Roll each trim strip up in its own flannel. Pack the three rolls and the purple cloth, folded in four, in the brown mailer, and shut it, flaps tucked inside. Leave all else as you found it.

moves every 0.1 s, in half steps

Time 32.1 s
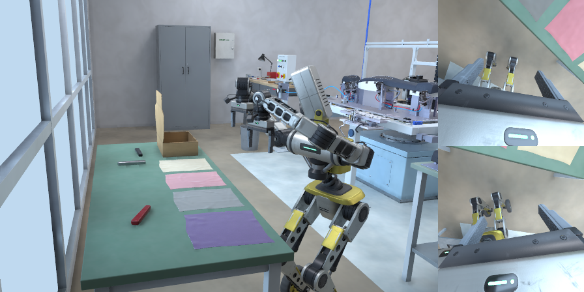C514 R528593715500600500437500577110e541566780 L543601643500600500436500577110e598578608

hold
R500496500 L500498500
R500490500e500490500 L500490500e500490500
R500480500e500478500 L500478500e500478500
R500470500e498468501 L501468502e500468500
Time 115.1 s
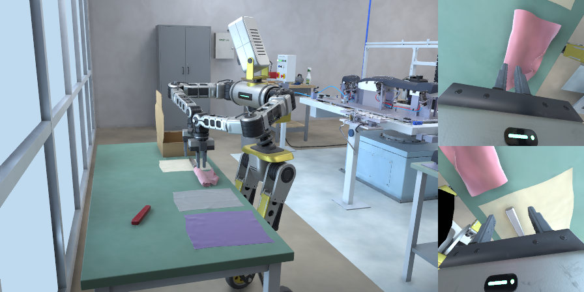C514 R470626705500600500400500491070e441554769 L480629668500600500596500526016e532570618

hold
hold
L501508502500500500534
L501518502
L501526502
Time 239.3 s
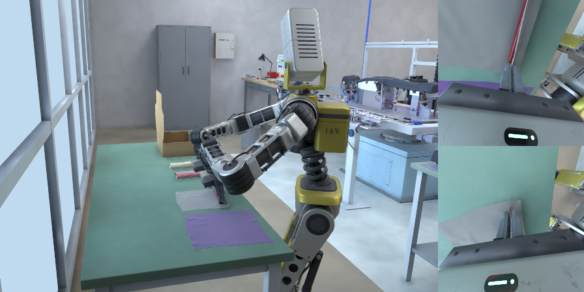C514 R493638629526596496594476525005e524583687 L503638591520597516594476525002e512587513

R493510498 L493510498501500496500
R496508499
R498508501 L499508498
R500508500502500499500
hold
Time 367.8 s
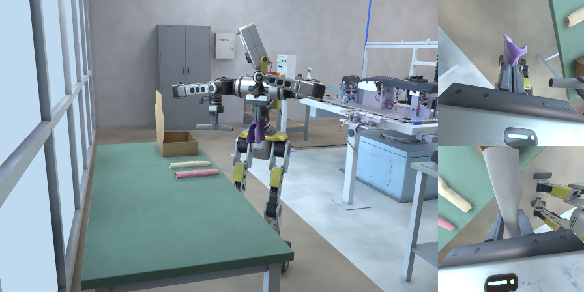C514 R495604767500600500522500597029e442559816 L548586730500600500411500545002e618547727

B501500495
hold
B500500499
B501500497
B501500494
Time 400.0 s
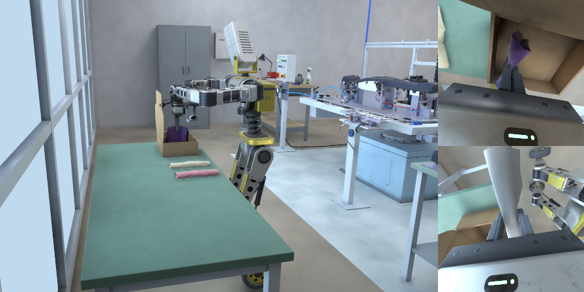C514 R457608853507597475597500526029e484560932 L443607773500600500474500597003e486556717

L511448464
L512456460
L512468460
L512484460
L512498460
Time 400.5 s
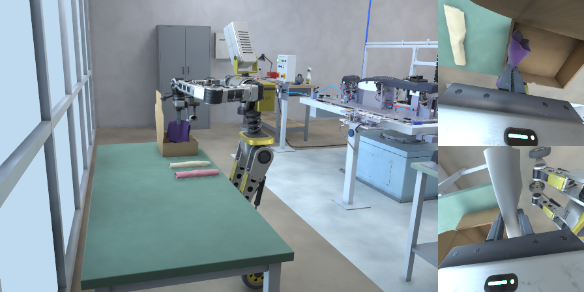C514 R457608853507597475597500526029e484560932 L446598763500600500474500597003e492552710

L512510462
L512518462e526500472
L512528462e529504473
L512536462
L510536467
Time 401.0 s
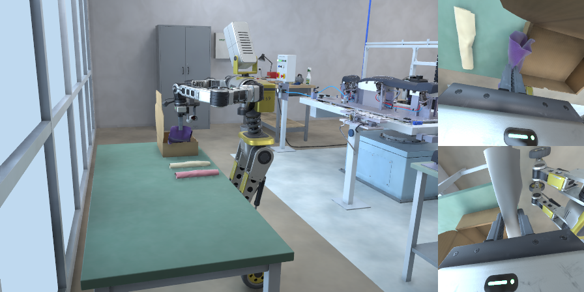C514 R457608853507597475597500526029e484560932 L449605752501600500474500597003e500554702

L507530477
L502516489
hold
L500500500
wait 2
L500490500
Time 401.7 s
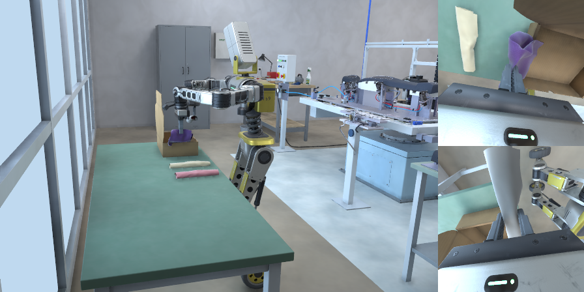C514 R457608853507597475597500526029e484560932 L450608750501600500474500597003e502556701

L501478497
L502466493
L504460488
L507460483
L507466478
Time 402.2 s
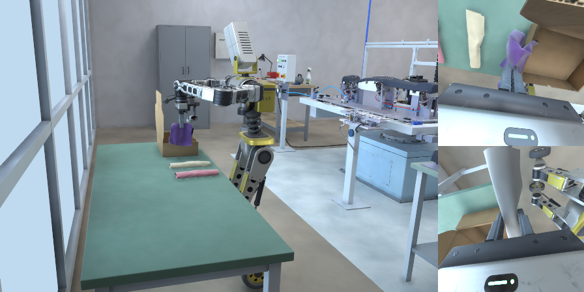C514 R457608853507597475597500526029e484560932 L451598747500600500474500597003e503552699

L507474478
L506484481
L504492488
hold
hold
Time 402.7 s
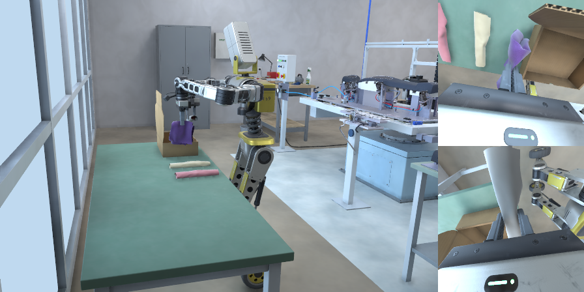C514 R457608853507597475597500526029e484560932 L452595744501600500474500597003e506551698

hold
hold
L500500500501500502500
hold
hold
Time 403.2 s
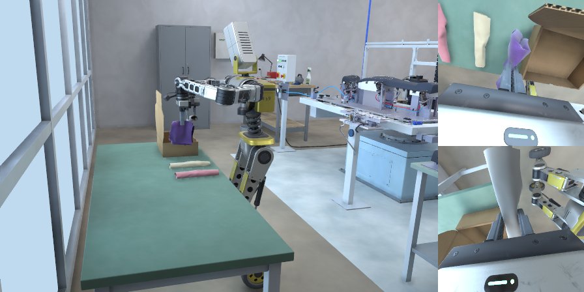C514 R457608853507597475597500526029e484560932 L452595744500600500474500597003e507551697

hold
hold
hold
hold
hold
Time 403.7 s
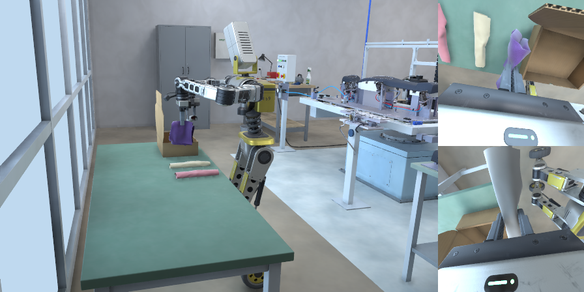C514 R457608853507597475597500526029e484560932 L452595744500600500474500597003e507551697

hold
hold
hold
hold
hold
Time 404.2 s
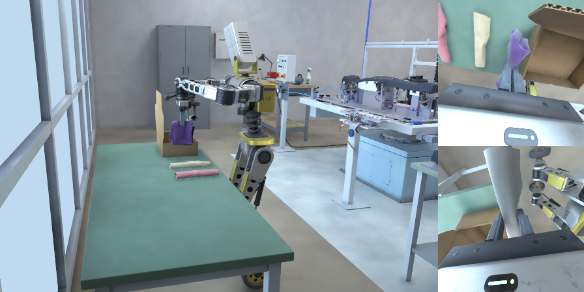C514 R457608853507597475597500526029e484560932 L452595744500600500474500597003e507551697

hold
hold
hold
hold
L496514501
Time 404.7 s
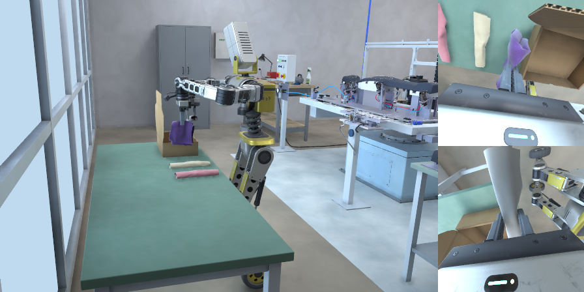C514 R457608853507597475597500526029e484560932 L452595744500600500474500597003e506551697

L493530504
L492544509
L491550511
L491550516
L490544520499500503500
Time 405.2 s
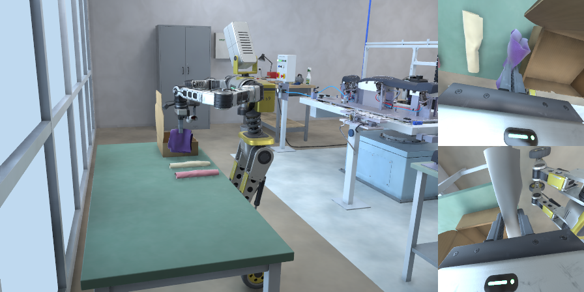C514 R457608853507597475597500526029e484560932 L450608747500600500474500597003e504556699

L492536526e482510515
L491530530498498501500e477504519
L491528535497500499500
L491526537497500499500
L490520537496500499500
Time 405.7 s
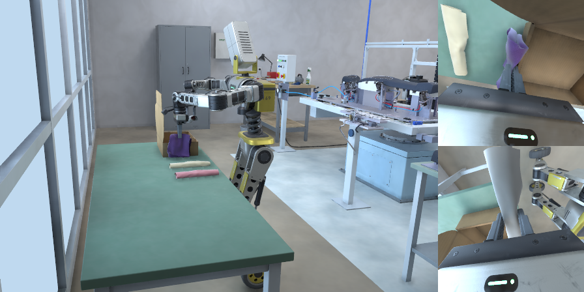C514 R457608853507597475597500526029e484560932 L447616756500600497474503596003e498559704

L489516536
L491514535497500499500
L493514534497500499500
L492512532
L492510532498500501500
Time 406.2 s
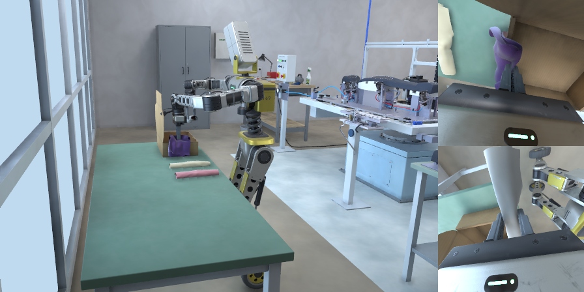C514 R457608853507597475597500526029e484560932 L445619765501600495474505596003e491561712

L491512530498500501500
L493514528497500499500
L493520523497500499500
L494524521
L496530518498500501500
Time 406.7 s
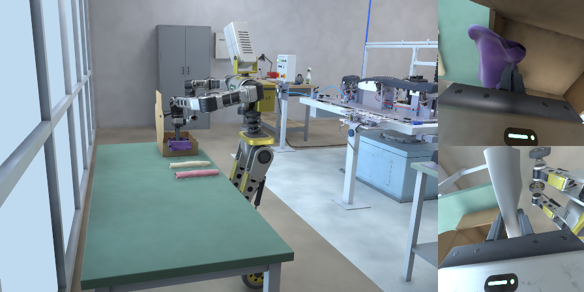C514 R457608853507597475597500526029e484560932 L443624772501600492474508596003e486563718

L496532518496500501500
L496532518
L496530518497500499500
L494528519
L493524523
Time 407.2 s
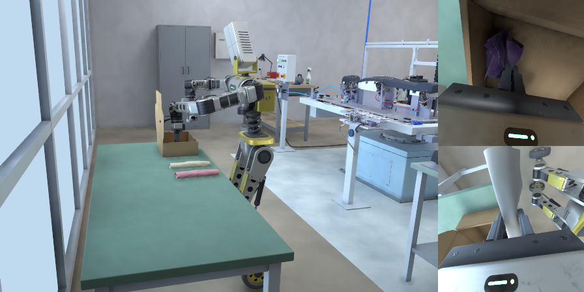C514 R457608853507597475597500526029e484560932 L441633777502599490474510596003e483568724

L494522525498500501500
L494522525e485504530
L492518526498500501500
L492514526
L493510530499500498500
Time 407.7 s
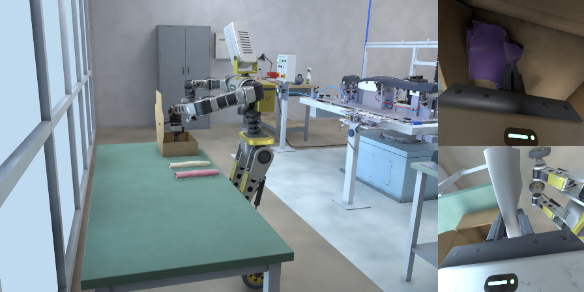C514 R457608853507597475597500526029e484560932 L440638784502599488474512596003e480570732

L493506530
L492504532498500501500
L492504532498500501500
L492502532
L492502532
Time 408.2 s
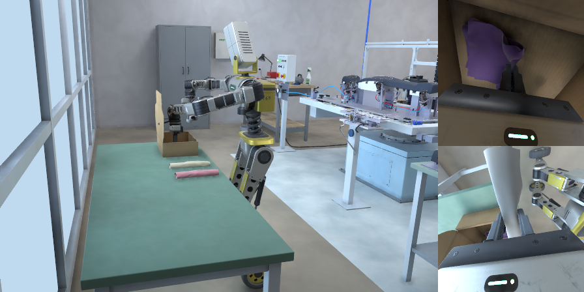C514 R457608853507597475597500526029e484560932 L437639793503599487474513596003e477571741

L492502532498500501500
L491502530
L491502529
L493500528
L493500528
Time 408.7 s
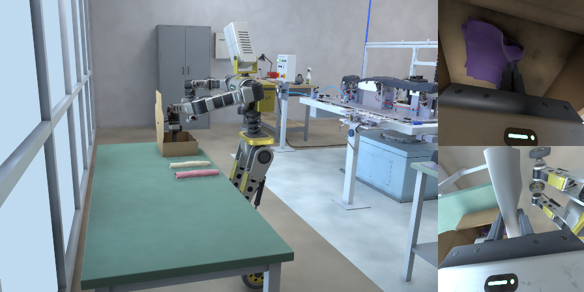C514 R457608853507597475597500526029e484560932 L435639801503599486474514596003e476572750

L493500528
L495502523
L496502514
L498500507
L499500503
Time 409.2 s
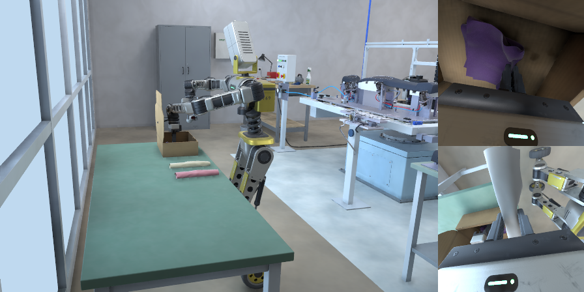C514 R457608853507597475597500526029e484560932 L434639805503599486474514596003e475572756

hold
hold
L500500500500500500515
L500500500500500500513
hold
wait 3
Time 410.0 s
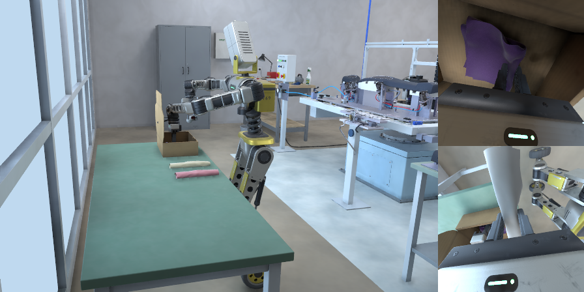C514 R457608853507597475597500526029e484560932 L434639805503599486474514596016e475572756

L499500504502502499500
L499498509
L496498514504500499500
L496496518506500500500
L494494521509500501500
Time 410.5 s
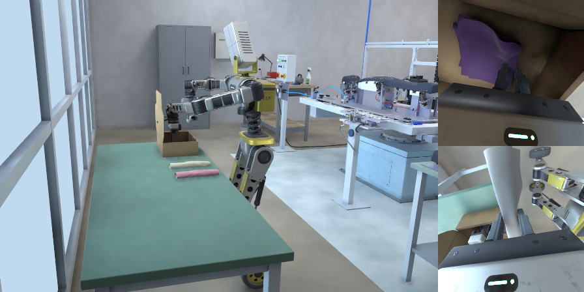C514 R457608853507597475597500526029e484560932 L433639809503599490475510596016e475572757

L495492523509500501500
L497486516509500501500e500492494
L502478506510500503500e495484480
L508470497508500504500e498486469
L513466494507500502500e499486466
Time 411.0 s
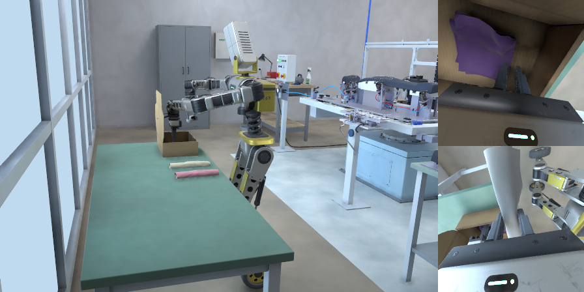C514 R457608853507597475597500526029e484560932 L434633811500600498475502597016e475570754

L517472488e503492465
L519482481502500499500e505496465
L522492471
L522494467
L519496468
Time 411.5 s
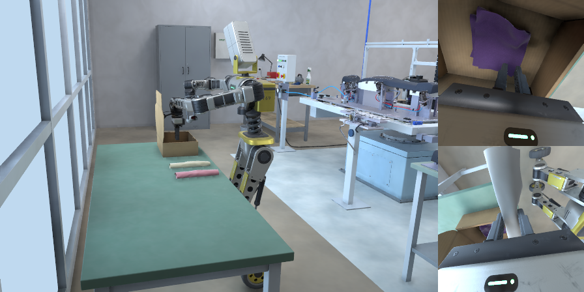C514 R457608853507597475597500526029e484560932 L439629804500600500475500597016e476569744

L515498476
L508500487
L502500495500500500500
hold
hold
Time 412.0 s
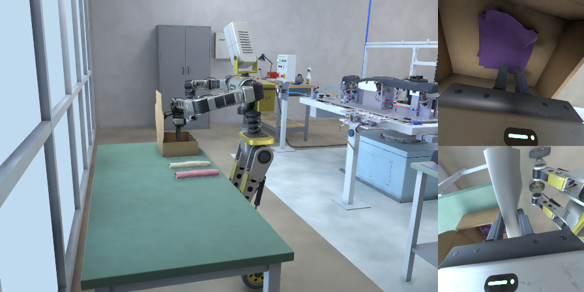C514 R457608853507597475597500526029e484560932 L441629802500600500474500597016e477569740

R492498490501500502500 L504486492500500500540
R484494478504500505500 L505468484
R476492466507500508500 L506450468
R469490458508502510500 L511444458
R469492452508502510500 L513456451
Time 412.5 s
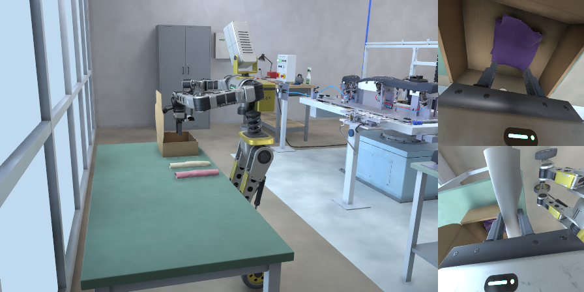C514 R451606845501598480597504525029e475562925 L443618794500600500475500597056e479565733

R470494451508500510500 L513474447e519484451
R472496450506500511500 L515486440e524488447
R474498450506502511500 L518492435e529490443
R480502448506502511500 L518494430
R481502443503500509500 L518494428
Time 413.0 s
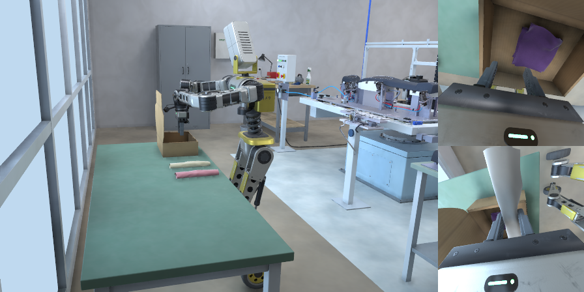C514 R444606831491599486596512525029e462564910 L447615777500600500475500597056e486562718

R482504441503500508500 L519494426
R486506439503502508500 L520498423
R486508439503502509500 L520498423
R486508441503500509500 L521498425
R487508443503500509500 L520500428
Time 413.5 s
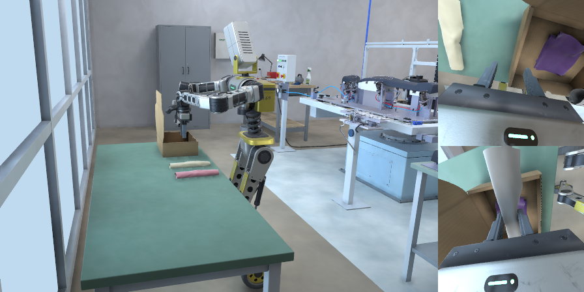C514 R440608815484598489595518525029e454565893 L453614757500600500475500597056e499561704

R485510444503502509500 L518504430
R484512446503502509500 L516508431e551492463
R485514450503500508500 L516512431
R482514453503500508500 L517518433
R479516458501500510500 L517524433
